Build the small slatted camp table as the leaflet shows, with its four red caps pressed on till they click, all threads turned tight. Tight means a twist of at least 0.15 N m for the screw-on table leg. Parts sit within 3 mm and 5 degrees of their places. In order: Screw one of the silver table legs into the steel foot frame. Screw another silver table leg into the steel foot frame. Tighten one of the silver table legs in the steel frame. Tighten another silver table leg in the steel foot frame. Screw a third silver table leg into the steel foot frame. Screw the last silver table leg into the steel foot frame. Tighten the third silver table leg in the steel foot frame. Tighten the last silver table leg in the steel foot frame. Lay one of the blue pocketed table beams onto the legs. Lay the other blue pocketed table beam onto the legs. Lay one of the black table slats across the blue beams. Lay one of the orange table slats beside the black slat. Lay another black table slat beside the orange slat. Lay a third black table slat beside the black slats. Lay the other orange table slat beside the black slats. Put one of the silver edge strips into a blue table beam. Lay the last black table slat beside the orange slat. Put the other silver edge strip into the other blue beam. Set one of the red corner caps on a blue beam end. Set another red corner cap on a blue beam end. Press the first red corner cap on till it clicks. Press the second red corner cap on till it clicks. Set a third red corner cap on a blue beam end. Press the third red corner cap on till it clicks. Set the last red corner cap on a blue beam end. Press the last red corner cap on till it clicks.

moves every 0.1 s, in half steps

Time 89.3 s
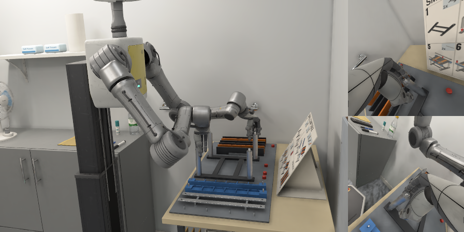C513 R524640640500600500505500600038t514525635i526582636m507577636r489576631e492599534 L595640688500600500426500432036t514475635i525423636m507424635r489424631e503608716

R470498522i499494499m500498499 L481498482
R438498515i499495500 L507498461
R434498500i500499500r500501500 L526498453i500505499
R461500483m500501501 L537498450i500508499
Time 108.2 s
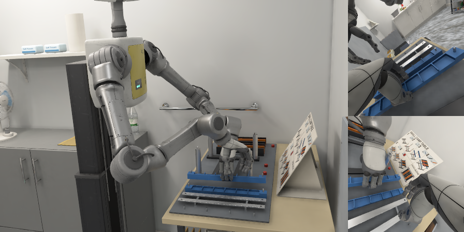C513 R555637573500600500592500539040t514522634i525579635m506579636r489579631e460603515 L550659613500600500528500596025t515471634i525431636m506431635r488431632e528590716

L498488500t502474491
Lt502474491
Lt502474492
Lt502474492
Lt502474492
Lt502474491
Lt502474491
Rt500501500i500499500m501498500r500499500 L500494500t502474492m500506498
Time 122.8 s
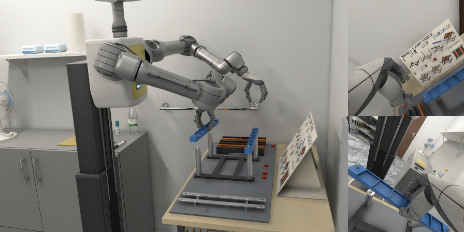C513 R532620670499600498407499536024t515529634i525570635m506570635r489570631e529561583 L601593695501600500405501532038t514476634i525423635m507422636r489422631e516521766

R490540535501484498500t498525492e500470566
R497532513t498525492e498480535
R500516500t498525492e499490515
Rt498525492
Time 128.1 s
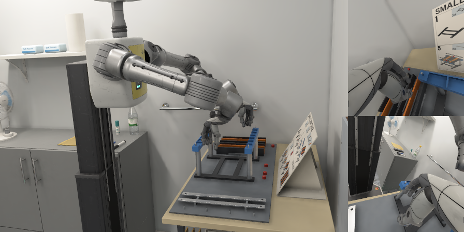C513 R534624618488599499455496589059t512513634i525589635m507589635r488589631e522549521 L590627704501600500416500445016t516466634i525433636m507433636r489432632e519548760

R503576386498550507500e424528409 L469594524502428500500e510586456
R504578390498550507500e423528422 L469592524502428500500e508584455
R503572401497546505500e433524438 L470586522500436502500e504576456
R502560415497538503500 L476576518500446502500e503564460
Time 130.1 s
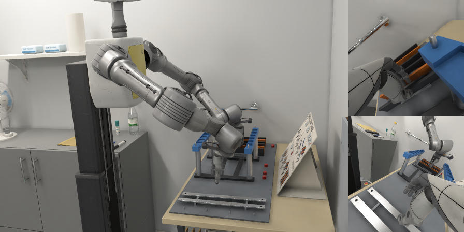C513 R536648585482598503506498600059t512513634i525589635m507589635r488589631e499556498 L582657711500600500470501404016t516466634i525433636m507433636r489432632e519573748

Rt499493501i497509501m499484493r500490497
Rt497485501i494517501m499468476r499467482
Rt497481499i493520499m500463459r500458461
Rt497484498m501476459r501468449
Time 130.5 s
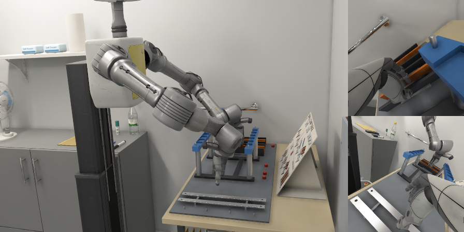C513 R536648585482598503506498600066t510499635i519606636m505556611r488556612e499556498 L582657712500600500470501404016t516466634i525433636m507433636r489432632e519573748

Rm501491475
Ri499502499m501497489
Rm500499494r501500493
Rm500500495r500501495
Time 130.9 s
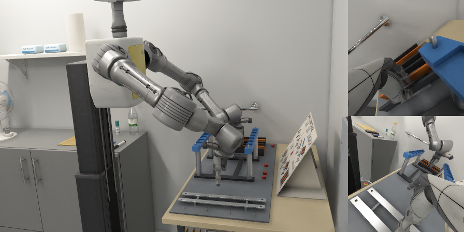C513 R536648585482598503506498600073t509489633i517612634m507546584r489543575e499556498 L582657712500600500470501404016t516466634i525433636m507433636r489432632e519573748

Rt500504501i499495501 L498500500i500502500m500502500r500502500
R499502496500502500500t501507501i499491501 L498514500t501496501i500506500m500506500r500505500
R500506490500504500500t502510501i500488501 L498528500r500506500
R500510484500506500500t502510500i500489500 L498532500502500500500t501495500i500506499m500506499r500506500
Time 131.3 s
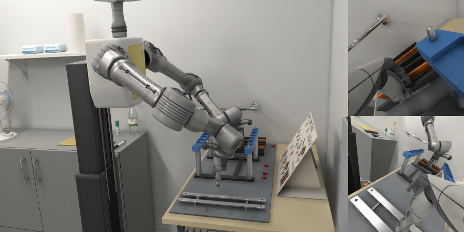C513 R536648585482598503507498600064t509495634i516605635m507547581r489544571e498556498 L582659712500600500470500404011t516464635i525437636m507437636r489436632e519574747

R501512477500506500500t502510500i500490498 L498524500t501494500i500506500m500506500r500506500
R500514475500508500500t502510497i500490494 L496512499t500498500i500506500m500501500r500506500
R500514475500508500500t502510494i500490491 L496504499t501495498i499501499m500501499r500505500
R500514475499510502500t502510491i500490490 Lt502486495i498504497m499502498r500502499
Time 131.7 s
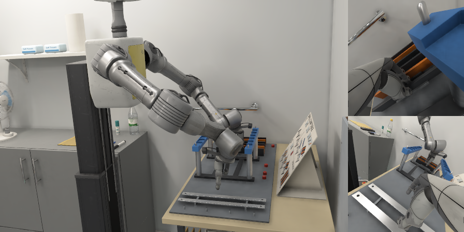C513 R536651580482598504512498599043t512508633i516590631m507547581r489544571e495557496 L582663712501600501470501404006t516463636i526442636m507441636r489442632e519576745

R502514475499510502500t502509491i500490494 Lt503478492i498508496m499505498r500504498
R502516475500508500500t502510494i501491498 Lt502478492i498509496m499505498
R500516475500508500500t502509497i501496500 L498498500t502479492i498510496m500506497
R500516475498510500500t500504501 Lt502479492
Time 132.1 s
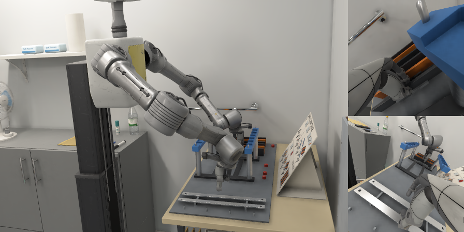C513 R537655574481598505519499598023t515522623i517577624m507547581r489544571e493558495 L582663712500600501470501405003t517460634i524441635m506441635r489441632e519576745

R503516477498510500500t499498502i501496498m500500499r500500499 Lt502479492
R501518477500510500500t499493501i500498500r501500500 Lt502479492
R501520479500508500500t500498498 Lt502479492
R499524488498508500500t500502498r500500501 Lt502479492
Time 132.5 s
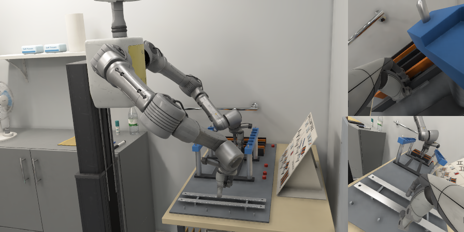C513 R538658570480598506526499597025t514519624i518575623m507547580r489544571e490560494 L582663712500600501470501405003t517460634i524441635m507441635r489442632e519576745

R497526497498506500500t501504499e504512509 Lt502479492
R496524499500504500500t501505500 Lt501479492
R496518501t500504499i500496499r500500499 Lt501479492
R494514501t500508498i501491497m500500497r500500497 Lt501479492
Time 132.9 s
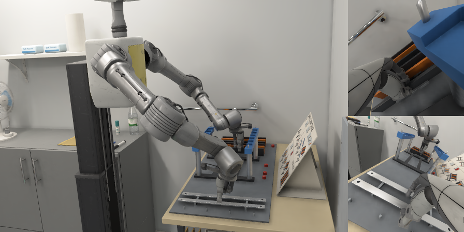C513 R538664569480598506529500596021t515524623i517575624m507547580r489544572e490562495 L582663712500600501470501405003t517460634i524441635m507441635r489442632e519576745

R496510501t500502500i500501500m500500501r500499500 Lt501479492
Rr500500501 Lt501480492
Lt501480492r500505498
Lt501480492
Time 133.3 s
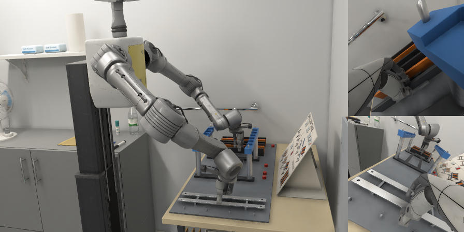C513 R537666569480598506529500596018t516527622i517575624m507547580r489543571e490564496 L582663712500600501470501405003t517460634i524441635m507441635r489442632e519576745

Lt501480493
Lt501480493
Lt501480493
Lt501479493m500505498
Lt501479492
L498496500t500480492
L498474500t500480492
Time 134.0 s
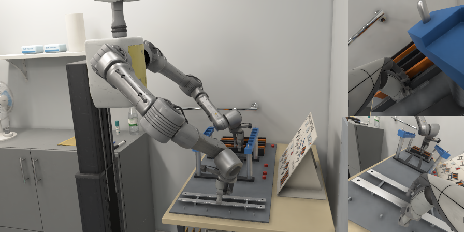C513 R537665569480598506529500596018t516526622i517575624m507547581r489544571e490563496 L582663712501600501470501405003t517460634i524441635m507441635r489442632e519576745

L498448500498500500500t500480492e508470517
L498416500488500503500t500480493i499509497e505446536
L499394504475500508500t500480493i499510496e496430550
L499376506467500510500t500480493e489416558
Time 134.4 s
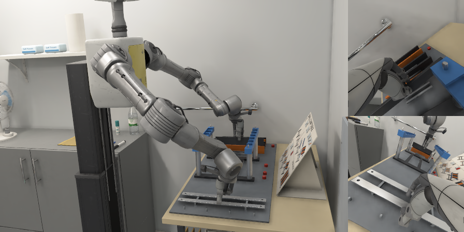C513 R537666569480598506529500596018t516526622i517575624m507547581r489544571e490563496 L582648712498600493470493405003t517460634i525440636m507441635r489443632e518566753

L499370506464500511500t500481493e485408557
L501368506464502511500t500480493e484406551
L501368504462502511500t500480493e484406543
L497372495460502512500t500480493
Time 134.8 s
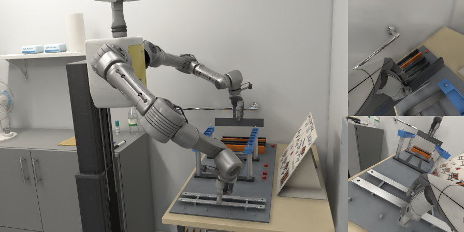C513 R537666569480598506529500596018t516526622i517575624m507547581r489544571e490564496 L582619712490593465471463411003t517460634i525440635m507441635r489443632e514547764

L489380480454502515500t500480493
L475414448450502516500t500481493
L461454415448502515500t500481493i498511496
L454498396452502514500t499481493
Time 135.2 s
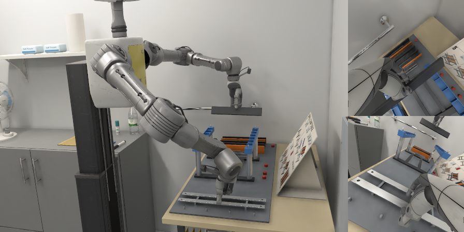C513 R537665569480598506529500596018t516526622i517575624m507547581r489544571e490563496 L577604701482577439475437427003t517460634i525440635m507441635r489443632e510537769

L453524390458502512500t499481493
L452540388460502512500t499481493
L450544389462502511500t499481493
L450544389462502511500t499481493
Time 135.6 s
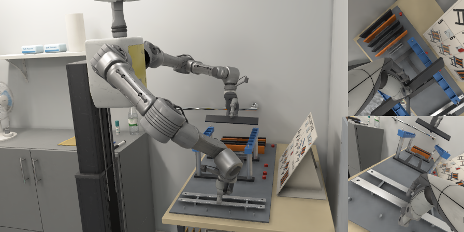C513 R537665569480598506529500596018t516526622i517575624m507547581r489544571e490563496 L567611675475552419481415451003t517460634i525440636m507441635r489443632e510548766

L450544389462502511500t499481493
L450544387464500511500t499481493
L450544389464500511500t499481493
L455540402467500510500t499481493
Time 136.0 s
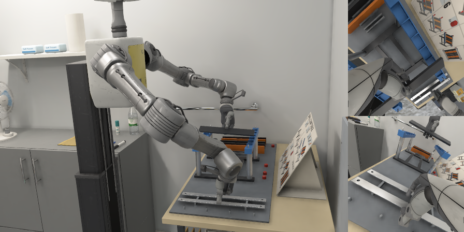C513 R537665569480598506529500596018t516526622i517575624m507547581r489544571e490563496 L557619652471528409488404475003t517460634i525440636m507441635r489443632e510565760

L464536418473500507500t499481493
L474532445483500504500t499481493
L484530467488500503500t499481493
L493520487t499481493
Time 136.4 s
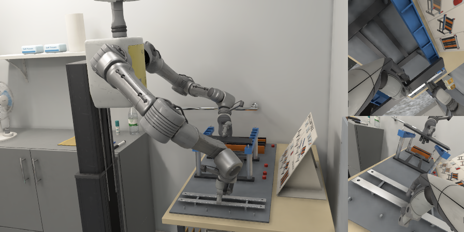C513 R537665569480598506529500596018t516526622i517575624m507547581r489544571e490563496 L553625641470516406491401486003t517460634i525440636m507441635r489443632e508577754

L495508497t499481493
Lt499481493
Lt499481493
Lt499481493
Lt499481493
Lt499481493
Lt499481493
Lt499481493
Lt498481493
Lt498481493
L498504499497500497500t498481493
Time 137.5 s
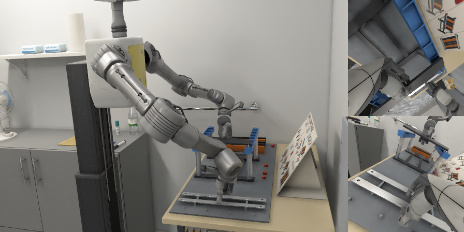C513 R537665569480598506529500596018t516526622i517575624m507547581r489544571e490563496 L552626641470516406491401486003t517460634i525440636m507441635r489443632e507578753

L498508499495500495500t498481493
L498510499494498493500t498481493
L498510500t498481493
L498510500498500499500t498481493
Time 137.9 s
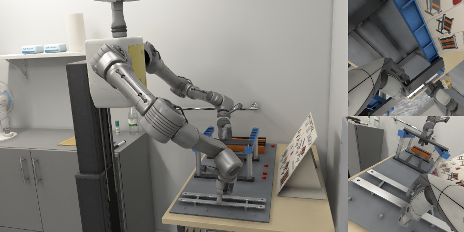C513 R537665569480598506529500596018t516526622i517575624m507547581r489544571e490563496 L552628641471514405488401489003t517460634i525440636m507441635r489443632e505580753

L498508499498500500500t498481493
L496506493498500500500t498481493
L496506493492500502500t498481493
L498510499484500504500t498481493
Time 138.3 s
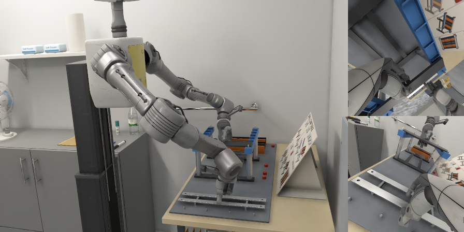C513 R537666569480598506529500596018t516526622i517575624m507547581r489544571e490563496 L552630640471512405488401491003t517460634i525440636m507441635r489443632e505581752

L498512499481500507500t498481493m499505498
L498512500483500506500t498481493
L498508500489500505500t498481493r500504498
L498502499494500501500t498481493
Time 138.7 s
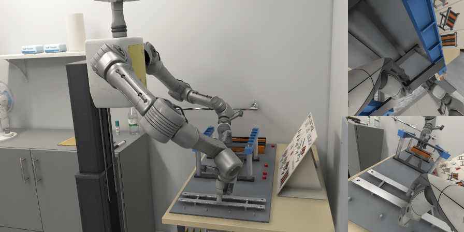C513 R537666569480598506529500596018t516526622i517575624m507547581r489544571e490563496 L552632640470498404492400504003t517460634i525440636m506441635r489443632e502584751

Lt498481493
Lt498481493
Lt498482493
Lt499491497i499505498m500502499r500502499
Lt500501500i500499500m500499500r500499500
L498500500
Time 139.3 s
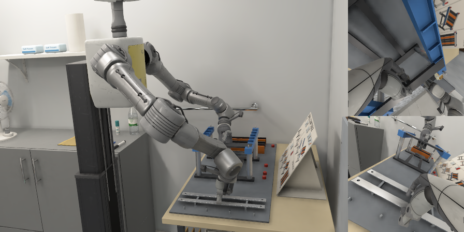C513 R537665569480598506529500596018t516526622i517575624m507547581r489544571e490563496 L552632640470498404492400505005t517461635i525440636m506441635r489442631e502585751

Li500499500m500499500r500499500
Lt500501500i500499500m500499500r500499500
Li500498500m500498500r500498500
L502498516t499505500i500495500m500494500r500494500
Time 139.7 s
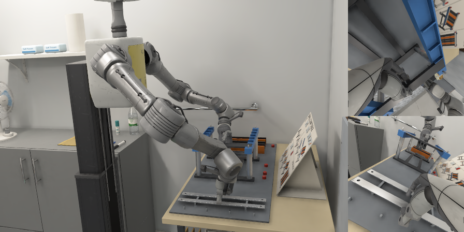C513 R537665569480598506529500596018t516526622i517575624m507547581r489544571e490563496 L552632640470498405492400505009t516463635i525437636m506438636r489440631e502585751

L510498541t499505499m500494500r500492500
L520502567514498497500t500503500
L531508587533498492500
L537512600550498486500t500499500
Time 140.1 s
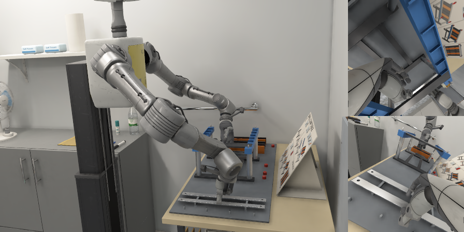C513 R537665569480598506529500596018t516526622i517575624m507547581r489544571e490563496 L558634655472513405489401490017t516467635i525433636m506433636r489433632e502578756

L539516602560498483500
L541518601566498482500
L543518601568498481500
L541520599568496481500
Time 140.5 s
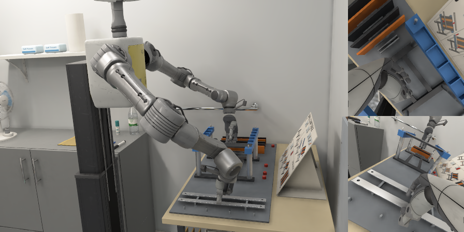C513 R537666569480598506529500596018t516526622i517575624m507547581r489544571e490564496 L567640678477557421478418447017t516466634i525433636m506433636r489433632e506566761

L540522597568496481500
L540522597568496481500
L540522597568496481500e532498480
L540526595568496481500e533506474
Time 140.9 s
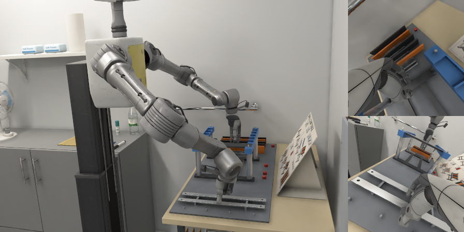C513 R537665569480598506529500596018t516526622i517575624m507547581r489544571e490563496 L576646700488589456471455416017t516466634i525433636m506433636r489433632e511563760

L540526595568498481500
L535526584562498485500
L530526571554498485500
L521528551538498489500
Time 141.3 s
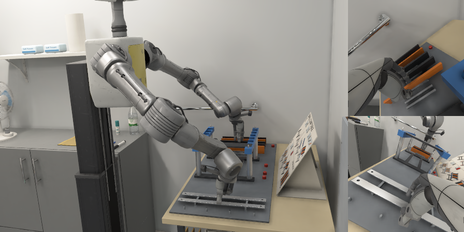C513 R537666569480598506529500596018t516526622i517575624m507547581r489544571e490563496 L583652717498600491470491405017t516466634i525433636m506433636r489433632e516567754

L511530530523498492500
L503524514512500497500
L499512502506500499500
hold
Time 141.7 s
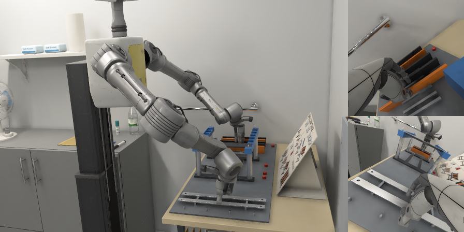C513 R537665569480598506529500596018t516526622i517575624m507547581r489544571e490563496 L585656721500600502470502404017t516466634i525433636m506433636r489433632e517571751

hold
hold
L498516500t500498500i500503500m500503500r500503500
L498530500t501495500i500506500m500505500r500506500e507514486
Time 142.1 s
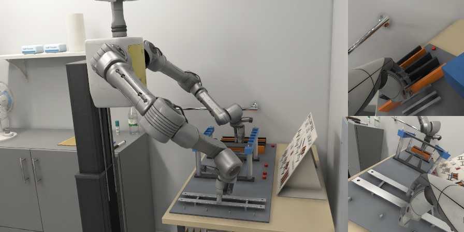C513 R537665569480598506529500596018t516526622i517575624m507547581r489544571e490563496 L585659721500600502471502404014t516465634i525435636m506434636r489434632e517571750

L498532499i500506500m500506500
L500522500t501495500i499507500m500506500r500506500
L498512500t501496500i499507500m500506500r500506500
Lt500500499i500502499m500501499r500506500
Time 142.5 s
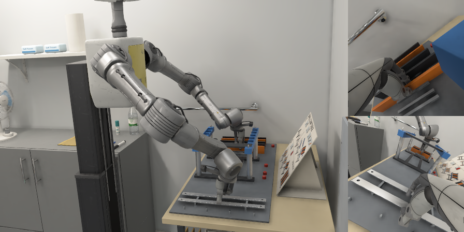C513 R537665569480598506529500596018t516526622i517575624m507547581r489544571e490563496 L585663722501600502471503404005t516462635i525441637m506441636r489441632e517574748

Lt501491497i499505497m500501498r500502499
Lt502483494i498507496m500502498r500503499
Lt502477492i498510496m500505498r500504498
Lt502479492r500503499
